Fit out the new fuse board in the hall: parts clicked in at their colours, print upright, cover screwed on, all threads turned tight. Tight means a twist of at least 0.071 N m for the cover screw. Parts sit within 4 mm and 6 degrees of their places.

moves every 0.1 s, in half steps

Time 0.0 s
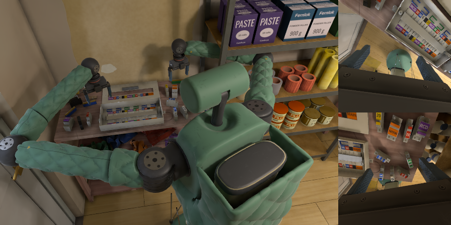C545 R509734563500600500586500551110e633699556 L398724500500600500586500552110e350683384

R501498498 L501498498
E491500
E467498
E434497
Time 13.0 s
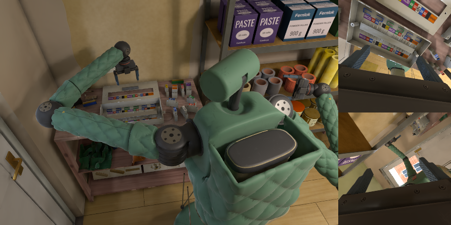C545 R649717516401495513490592463110e708769393 L432723539500600500592500539110e367684432

hold
hold
hold
L483504491500494500460
L462512484500488500460
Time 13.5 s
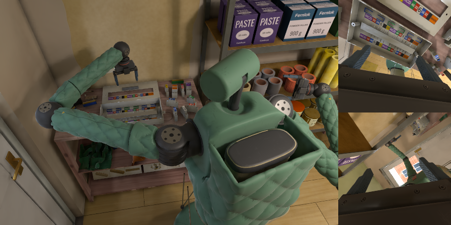C545 R649717516401495513490592463110e708769393 L430724539500600499591500541097e367684431

L431524472500478500460
L403534464500468500477
L384540456500462500500e482514416
L380542455500460500500e485510416
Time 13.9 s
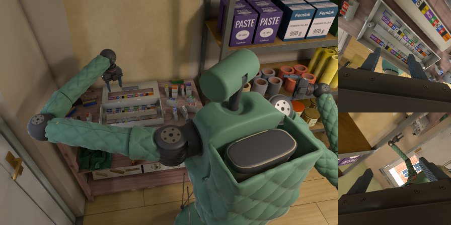C545 R649717516401495513490592463110e708769393 L409732531500600499579500561064e364687417

L376544456501458501500
L379544456501458501500
L377544455500458500500
L379544456500458500500
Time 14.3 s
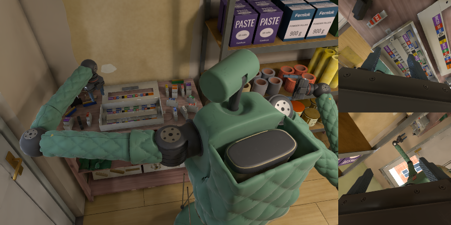C545 R649716516401495513490592463110e708769393 L383742523501600500557500582064e362691400

L379544456501458501500e499506448
L379542456501458501500
L377542455500458503500
L382544456499460501500
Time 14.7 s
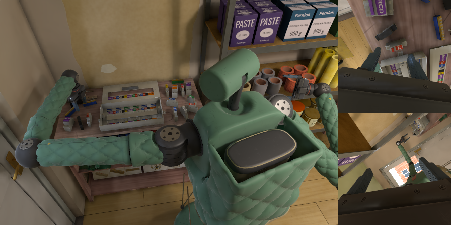C545 R649716516401495513490592463110e708769393 L361750515500600500533500594064e362692389

L384542459500460500500
L393538462501464501500
L421526471501472501500e500500489
L451514481500482503500
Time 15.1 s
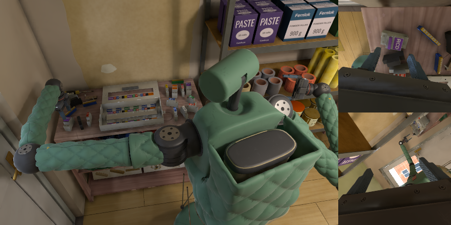C545 R648716516401495513491592463110e708769393 L337760507501600500506500600064e362694384

L479502493
hold
L503496500500500500500
hold
L504498499
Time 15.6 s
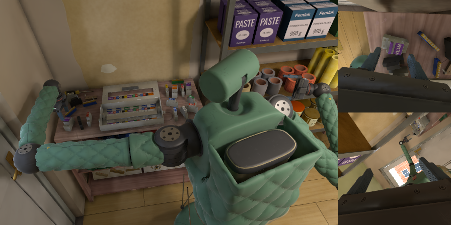C545 R649716516401495513490592463110e708769393 L335760506500600500504500600064e362694383

L503512500
L503528500
L504546501
L503554500501500499493
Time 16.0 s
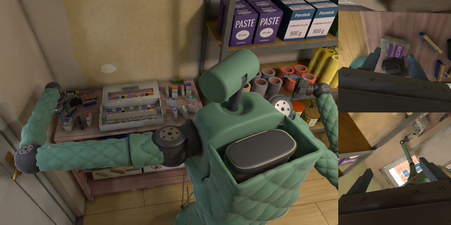C545 R649716516401495513490592463110e708769393 L336766506500600500504500600064e362695384

L501542499
L503520497501498501469
L504502499
hold
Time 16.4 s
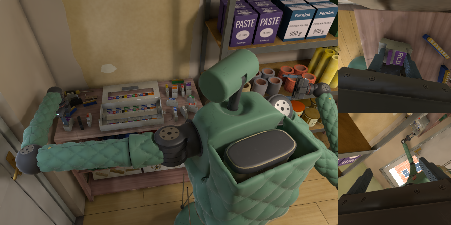C545 R649716516401495513490592463110e708769393 L336772506500600500504500600044e362697385

L501498499
L501494499
L501480499
L501458499
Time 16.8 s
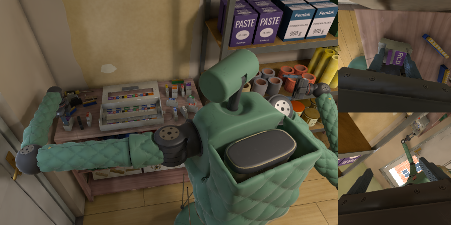C545 R648716516401495513491592463110e708769393 L336771506500600500504500600044e362697384

L501422499
L506396500e499478501
L521402504e499476504
L544426510500498500500
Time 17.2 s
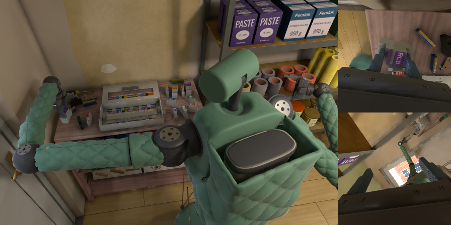C545 R649716516401495513490592463110e708769393 L338753507500600501503499600044e362693383

L576462518499494499500
L607482526500490500500
L626494531500488500500
L631494531500488500500e498500533
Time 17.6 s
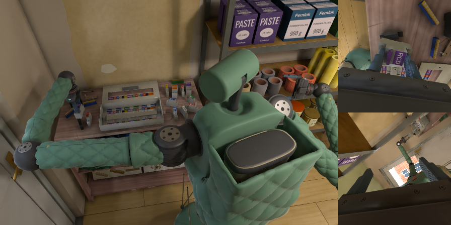C545 R649716516401495513490592463110e708769393 L360750513500600500496500600044e362693386

L631496531499488499500e498498544
L631496531501488499500e500500551
L630498530501488499500e500504551
L614494525500490500500e501502555
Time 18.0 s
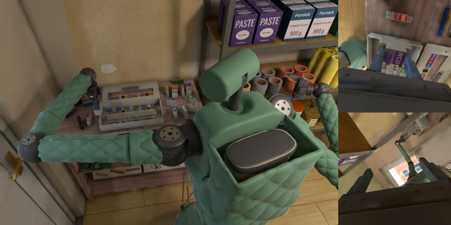C545 R649717516401495513490592463110e708769393 L387750519500600501487499599044e362692394

L586496519500492500500
L556496512
L525496503
L508496500
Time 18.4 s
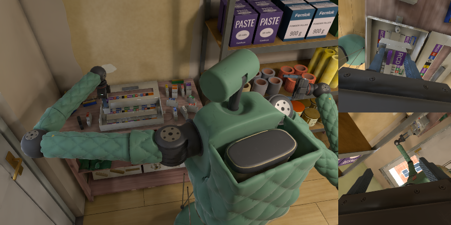C545 R649716516401495513490592463110e708769393 L397750522500600501485499599044e362693400

hold
hold
L501496499500498500500
hold
L500504500
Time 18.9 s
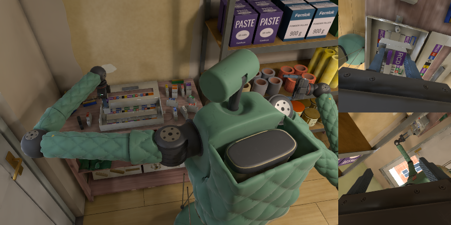C545 R649716516401495513490592463110e708769393 L397750522500600500484500599044e362693400

L500518500
L500538500499500499500
L500558500
L500564500
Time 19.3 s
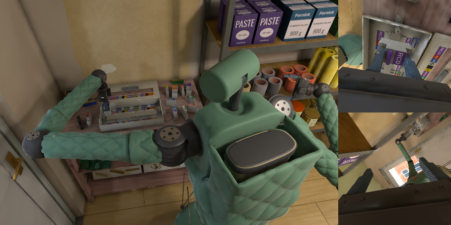C545 R649716516401495513490592463110e708769393 L397758522501600500484500599044e362696401

L501556499e501512510
L501538499
L500526497
L501520496
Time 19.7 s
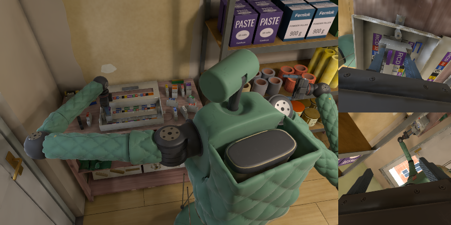C545 R649716516401495513490592463110e708769393 L396768522501600500484500599044e362698402

L503516497
L501514499
L501520499
L501522499
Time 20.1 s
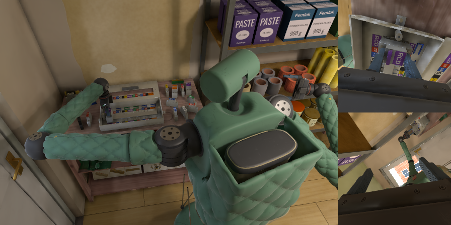C545 R649716516401495513490592463110e708769393 L397770522500600500484500599044e362699402

L501522499
hold
hold
hold
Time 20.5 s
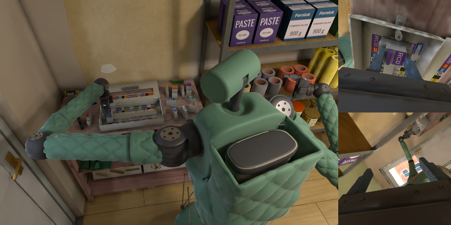C545 R649717516401495513490592463110e709769394 L397771522500600500484500599044e362699403

L500522497
L500524497
L500526497
L500528497
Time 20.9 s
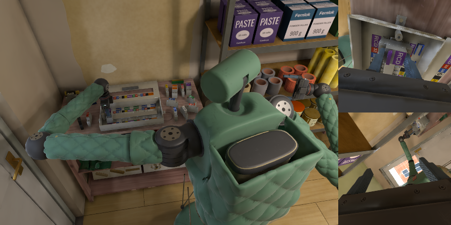C545 R649717516401495513490592463110e709769394 L397771522500600500484500599044e362699403

hold
hold
L500514497
L500502497500500500511
L500500497
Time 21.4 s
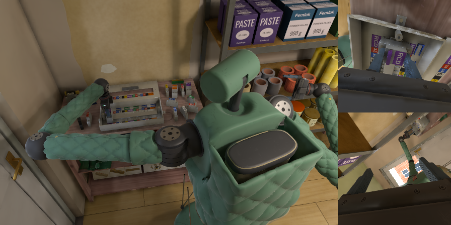C545 R649717516401495513490592463110e709769394 L397771522500600500484500599044e362699403

hold
hold
L503490497
L503476497
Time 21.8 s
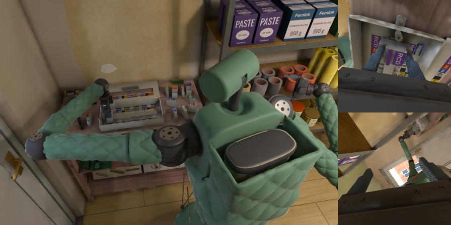C545 R649716516401495513490592463110e708769393 L397771522500600500484500599055e362699402

L500460497
L490448496
L476446493500500500509e497478486
L442460487
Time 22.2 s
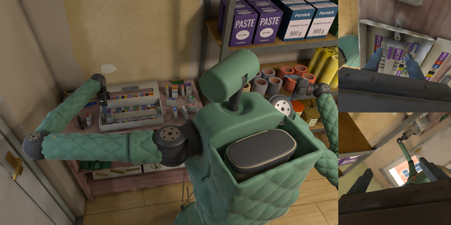C545 R649716516401495513490592463110e708769393 L393761521500600500484500599062e362696400

L410480479
L390496473500498500500
L387498473
L410498479
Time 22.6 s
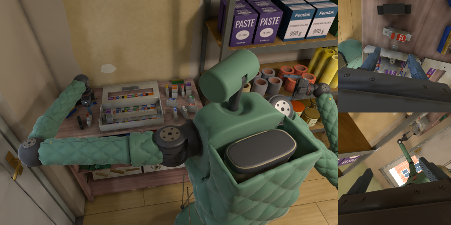C545 R649716516401495513490592463110e708769393 L370760516501600500483500599064e362695392

L441498485e500496486
L475498494501500501500e500494497
L494496497
hold
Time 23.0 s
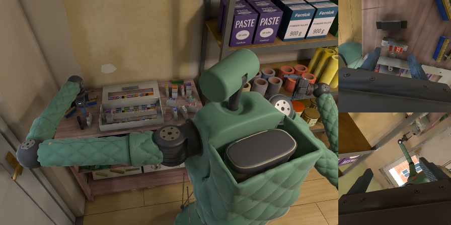C545 R649716516401495513490592463110e708769393 L365760515500600500483500599064e362694390

hold
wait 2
L504496499
L504494499
L504494499
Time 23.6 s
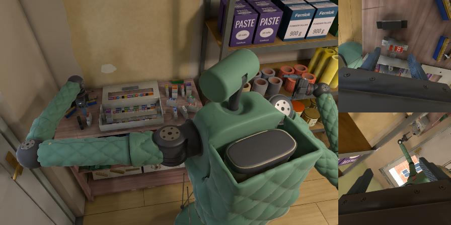C545 R649716516401495513490592463110e708769393 L365760515500600501483500599064e362694389

hold
hold
hold
L504512501
L506532503500502500500
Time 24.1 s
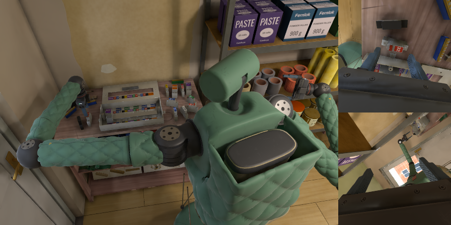C545 R649716516401495513490592463110e708769393 L366762516500600500483500599064e362695390

L506550503
L503556500500500500493
L503540500
L501518499500500500468
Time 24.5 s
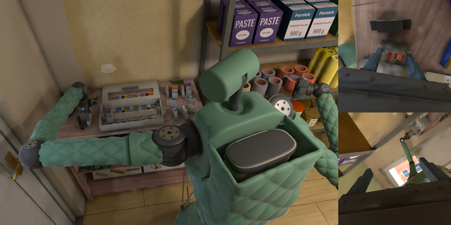C545 R649716516401495513490592463110e708769393 L366772516500600500484500599047e362698391

L501502499
hold
hold
L503496500
L503480500
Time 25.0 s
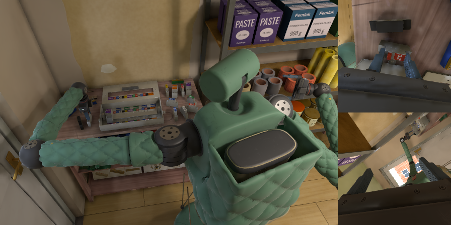C545 R649716516401495513490592463110e708769393 L366772516501600500484500599044e362698391

L501456499
L501418499e499476501
L507392499
L530404502
